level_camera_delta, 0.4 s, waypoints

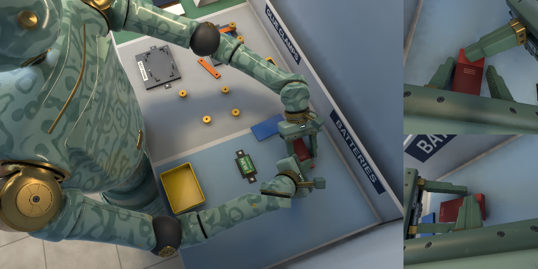R 248 871 282, 59 57 57, 40 41 -82, 0. L 240 877 308, 19 71 -67, -96 0 -27, 57. Base. Camera 1753, -7 91 41, 100 8 0

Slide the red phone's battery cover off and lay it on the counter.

R500505500500500501500 L500501500500501500450 B500500500
